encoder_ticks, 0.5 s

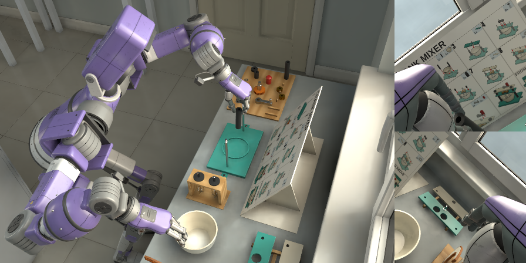R joints 144 99 -76 114 94 -85 11, 405 -432 252, 0 0 -100, 100 9 0, 96, tips 15 -12 123, 21 106 124, 4 106 125, -13 107 122. L joints 134 35 -75 108 72 -90 61, 541 53 244, 0 0 -100, -98 19 0, 6, tips 15 -33 124, 15 -62 125, 6 -45 63, -10 -43 56. Torso joints 306. Base. Camera 696 -943 1287, -20 63 -75, 98 20 -8
3685,3177,1185,3350,3120,1075,2175,96,15,-12,123,21,106,124,4,106,125,-13,107,122,3577,2443,1200,3282,2864,1020,2742,6,15,-33,124,15,-62,125,6,-45,63,-10,-43,56,306,0,0,2048

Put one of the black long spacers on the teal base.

3685,3177,1185,3351,3120,1076,2176,96,15,-12,123,21,106,124,4,106,125,-13,107,122,3608,2323,1210,3251,2870,968,2822,0,16,-40,121,17,-54,123,6,-45,63,-10,-43,56,306,0,0,2048
